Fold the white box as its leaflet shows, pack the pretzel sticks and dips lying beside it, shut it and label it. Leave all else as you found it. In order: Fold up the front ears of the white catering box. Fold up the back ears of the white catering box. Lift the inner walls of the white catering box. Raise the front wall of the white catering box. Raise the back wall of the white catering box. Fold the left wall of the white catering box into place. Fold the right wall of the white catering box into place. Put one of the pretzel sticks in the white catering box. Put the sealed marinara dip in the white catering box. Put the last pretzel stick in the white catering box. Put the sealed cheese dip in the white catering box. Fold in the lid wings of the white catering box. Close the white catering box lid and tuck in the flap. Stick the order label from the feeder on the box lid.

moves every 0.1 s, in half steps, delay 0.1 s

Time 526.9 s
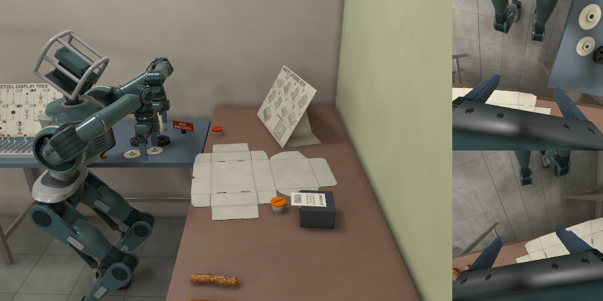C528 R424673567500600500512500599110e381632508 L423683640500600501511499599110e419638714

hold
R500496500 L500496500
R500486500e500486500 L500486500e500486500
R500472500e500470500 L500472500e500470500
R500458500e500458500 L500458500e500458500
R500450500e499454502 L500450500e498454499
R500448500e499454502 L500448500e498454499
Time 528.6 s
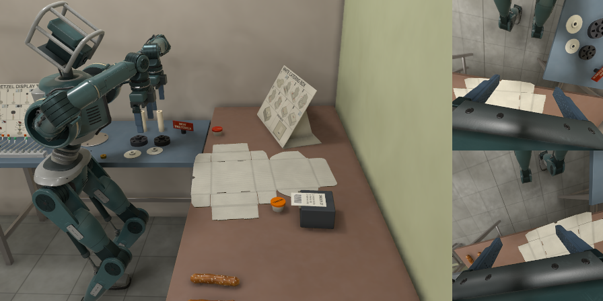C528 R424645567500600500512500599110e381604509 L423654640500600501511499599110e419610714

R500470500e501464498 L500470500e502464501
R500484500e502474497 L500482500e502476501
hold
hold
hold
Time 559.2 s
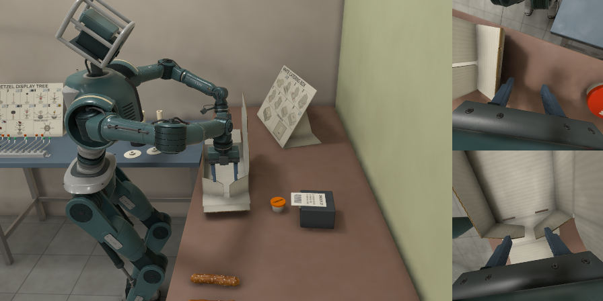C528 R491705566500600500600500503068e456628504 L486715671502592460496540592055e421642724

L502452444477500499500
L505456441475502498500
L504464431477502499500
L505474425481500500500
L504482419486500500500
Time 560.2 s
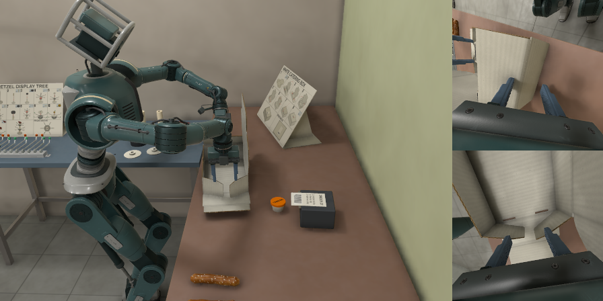C528 R491704566501600500600499502068e456628504 L487702639505582442498558582054e429642718

L503516469535498489500
L504514479535496489500
L505514484536494488500
L506512490537494486500
L507510493536494485500
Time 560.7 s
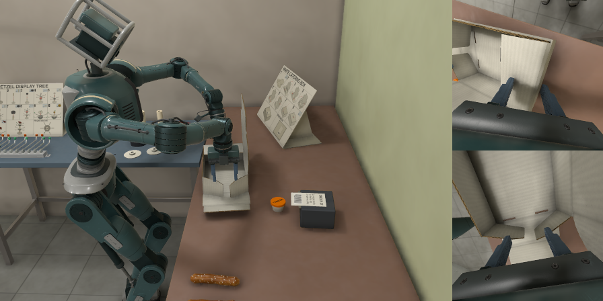C528 R491704567501600500600499503068e456628504 L488705631517594471501529596055e441636708

L509514497534492481500
L511520498530492479500
L511528498526492474500
L511532498518494471500e522508466
L508526498510496480500e513506480
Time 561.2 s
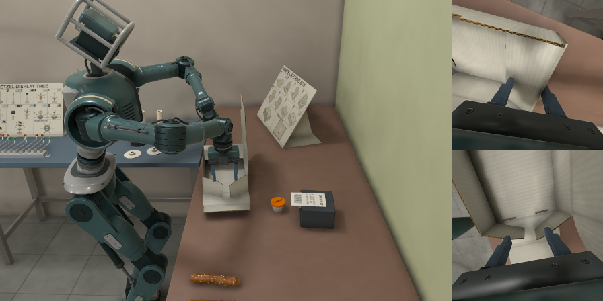C528 R491704567500600500600500503068e456628504 L489708631534594497498504600056e448635700

Le504506493
hold
hold
L505520510500502500490
L509534523500502500490
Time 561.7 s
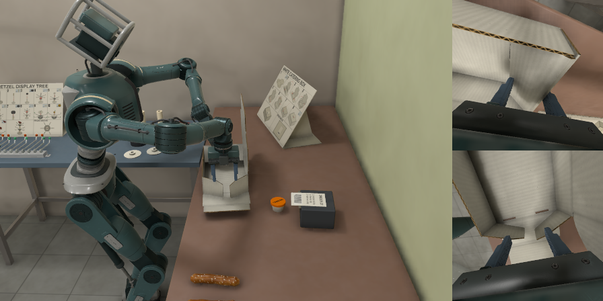C528 R491704567500600500600500503068e456628504 L490710631542591502496500600056e449635697

L510542533499502502460
L510540533499502502460
L508526522
L503512509
hold
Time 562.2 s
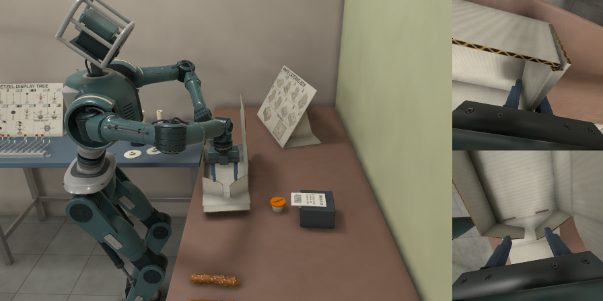C528 R491704567500600500600500503068e456628504 L492718636542591501498500600020e447639701

L502502501
L502502501
L502506501498502499500
L504516500498502492497
R492528502 L504526500498502485500
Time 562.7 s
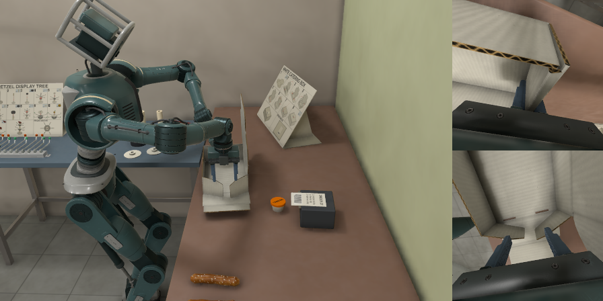C528 R491704567500600501600500503068e456628504 L492718637542591502497499600009e447639701

R492510516 L506536502499502480500
R494490532499502502500 L506542502499504476500
R495488530 L504542500500504478500
hold
hold
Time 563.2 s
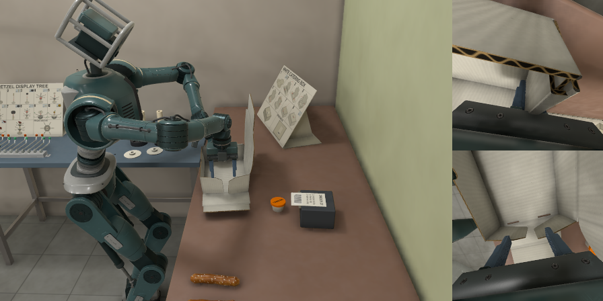C528 R489702571499600500600501502070e458627507 L493719637551586502497500600009e446641701

hold
hold
hold
R508502503
hold
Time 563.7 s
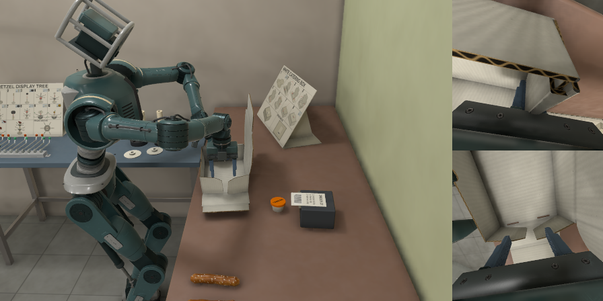C528 R489702571500600500600500502070e458627507 L493719636552586502497500600009e446641701

hold
hold
R502492497500494500485 L494530501498502506500
R500480488500486500500 L491518499499502521500
R499478461500462500500e482482469 L494514498501504517500
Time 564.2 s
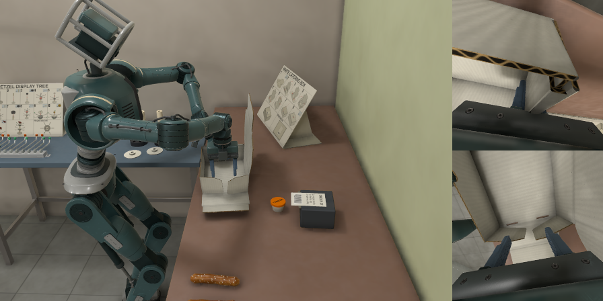C528 R490702571500600500600500503069e458627507 L493719636549587501497500600010e446641701

R500486433500438500500 L498510499499504509500
R500494419499426502500
R501496417499424502500
R502498418500422500500
R504500417501422498500
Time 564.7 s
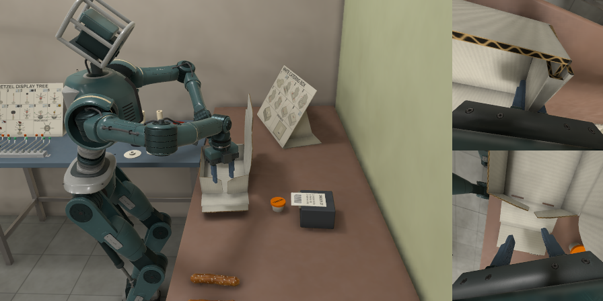C528 R489698553500600500582500558055e448625492 L492719637543590501499500600009e447640701

R503506421504424498500
R504512427507428497500
R506520428511430498500e452510457
R507524431512434496500
R508532432513438494500
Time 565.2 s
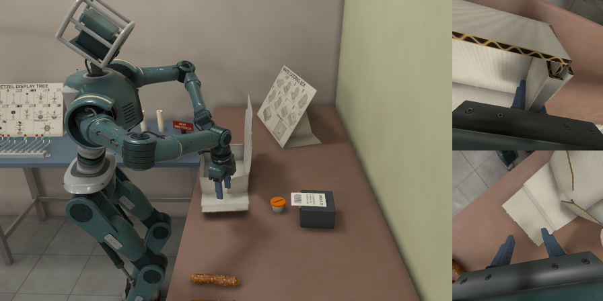C528 R490700535501600506536494593055e437627481 L492719637543590501499500600009e446640701

R508542436514448497500
R506556449510468499500 L501510498
R504568464506486499500
R502572482498496499500
R502568497496500500500
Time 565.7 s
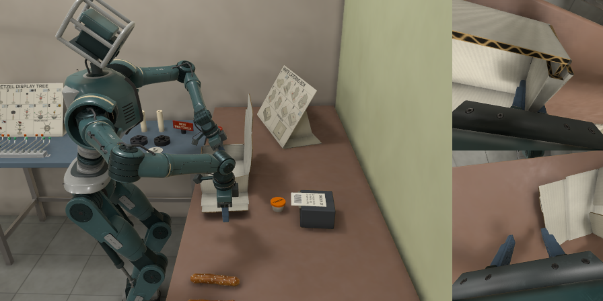C528 R491711520500599516499484599055e430633476 L492719637543590501499500600009e446640701

R501542517 L501512498
R501516532504500500500
R502492534516500501500
R501484532526500500500 L501514498
R500484545531500501500e490502494
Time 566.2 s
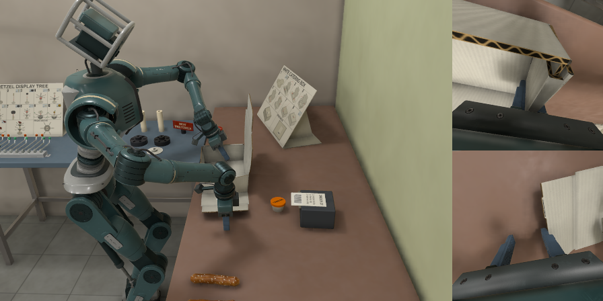C528 R491720524500598519499481598054e433637478 L492719637543590501499500600009e447640701

R498486565528500501500e503500502
R497480574523500501500
R499468564521500501500 L501516498
R499460557522500502500
R501454558523500501500
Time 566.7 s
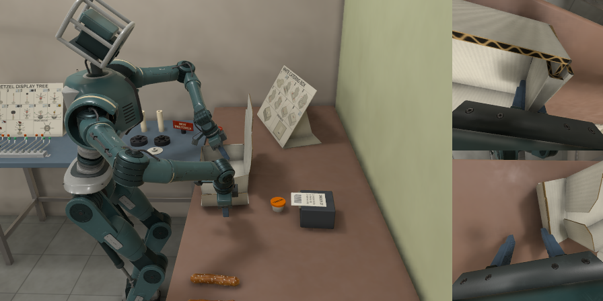C528 R490712539500590543499457590054e432637478 L492719637543590501499500600009e446640701

R499456561523500501500
R500462567523500501500 L501518498
R500470574522498500500
R501480577516500501500e524502518
R500492578507500500500e533498526 L501518498502500501500
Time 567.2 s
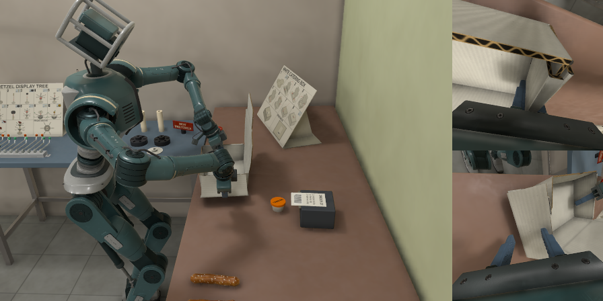C528 R490703554500581558499442581055e434638479 L492719637543590500499501600009e446640701

R500500574498500496500e535490527 L501520498
R500508567487500491500
R501514553476502489500
R502516537470502488500
R504514527468502487500 L501522498
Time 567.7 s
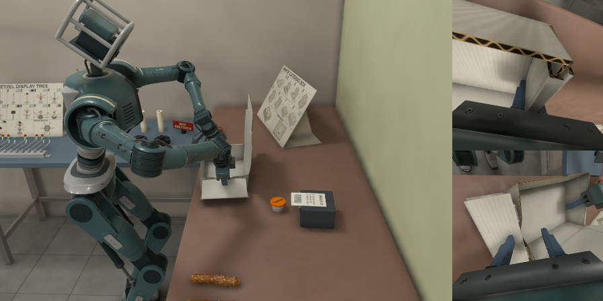C528 R490703571504585553497447585056e444634487 L492719637543590501498499600009e447640701

R505512518466504486500
R506512513465506485500
R506510509466506483500
R508510505466506483500
R509512504470508481500 L501524498
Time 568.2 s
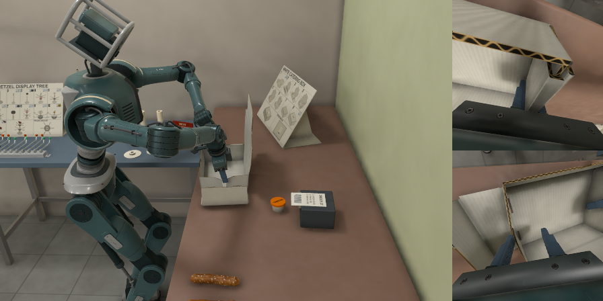C528 R491706576517595525495476597055e453627499 L492719637543590501498499600009e447640701

R509518504473508476500
R511524502478506472500
R511530502483506470500
R509520501491504480500
R503508502
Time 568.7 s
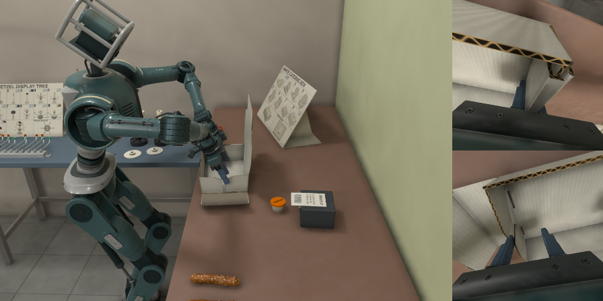C528 R493710577539592502498499600055e460626511 L492720637543590501498499600009e447640701

hold
hold
hold
L501524498
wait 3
R500458496502500501460
R501418487502500504460e479444470
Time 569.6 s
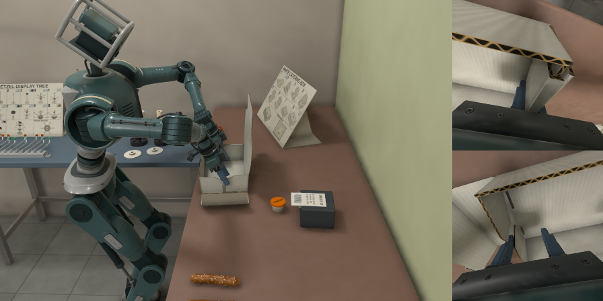C528 R493711577543590500499500600055e460626512 L492720637543590501498499600009e447640701

R501424453507498514460
R498464418513496525460
R500492393516496531500
R497504389517496532500
R499506390517496532500
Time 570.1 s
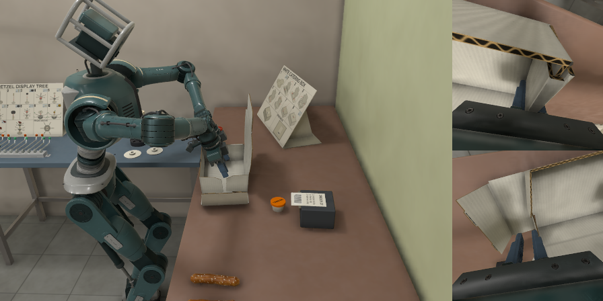C528 R492697562529595509497492600014e448619494 L492720637543590501498499600009e447640701

R499510390517496532500
R500522396519496529500
R501538406522496526500e461526468
R501568436522496517500
R502590475525498506500
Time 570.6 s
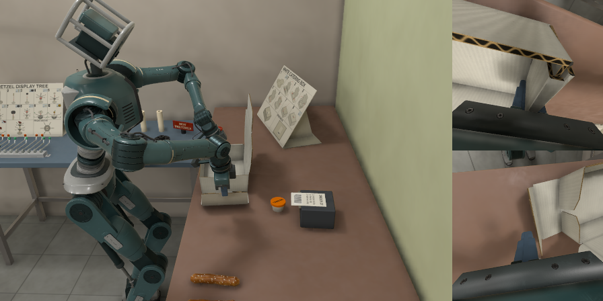C528 R490702534503596527499473596000e432626478 L492720637543590501498499600009e447640701

R500588522523500501500
R502566556522500500500
R500540574514500500500
R501518569510500499500
R501486550512500500500
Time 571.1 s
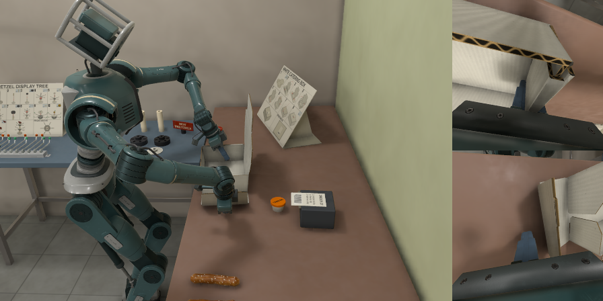C528 R490720542500589546499454589000e436637481 L492720637543590501498499600009e447640701

R501460532516500501500e493490493
R502446523518500502500e489486491 Le501506498
R501448524516500501500
R501468520 L501524498
R502490508
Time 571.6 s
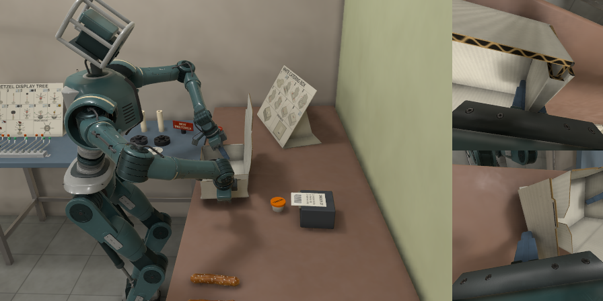C528 R490710549500583556499444583000e435635480 L492720637543590501498500600009e447639701

hold
hold
R503496507502500501540
R503492514503500502540
R501488520504500500540
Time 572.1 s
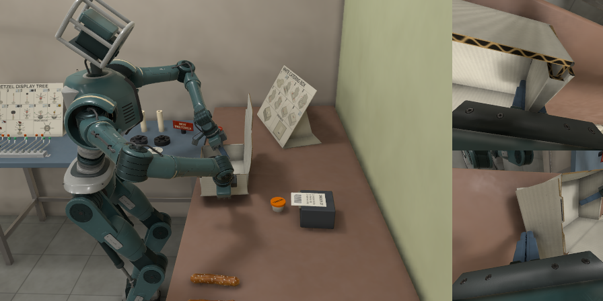C528 R490708551500582557499443582006e435634479 L492720637543590501499500600009e447639701

R501488520503500499540
R503490518503500499536
R502490523
R500490545502500501500
R501490569500500500500
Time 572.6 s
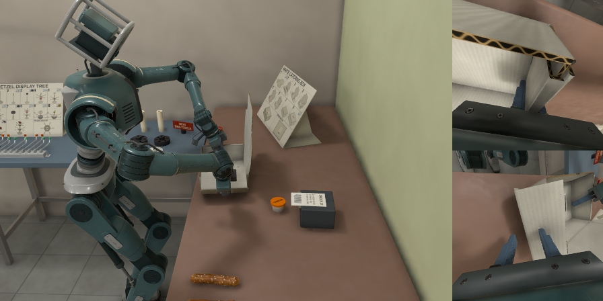C528 R490705556500581559499441581051e436634480 L492720637543590501498499600009e447639701

R501492577494500494500
R501496569488500490500e544470542
R501504553476502489500
R503510535467502488500
R506514520462504485500
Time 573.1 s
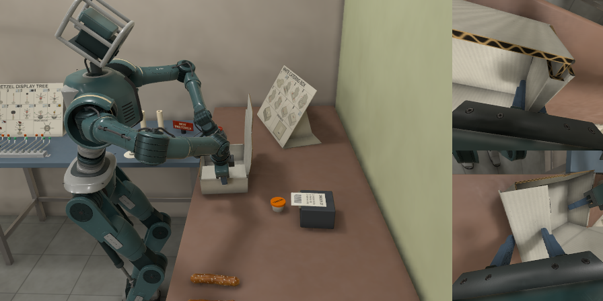C528 R490704574507589546495454589055e448625492 L492720637543590501498499600009e447639700

R506514513463504483500
R507512512463506483500
R508512510464508482500e530476557
R509514508468508479500e528498553
R509518504472508477500
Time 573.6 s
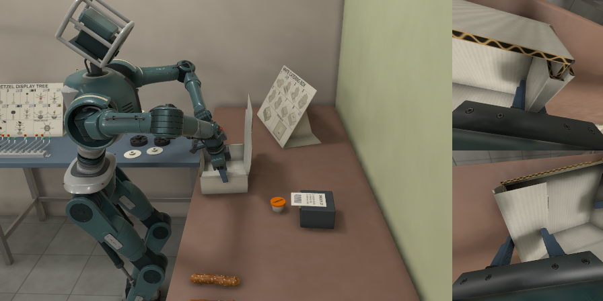C528 R491706576522596517496483598055e455617505 L492720637543590501498500600009e447639700

R512526503475506472500
R511532502482506469500
R508526503490504479500
hold
hold
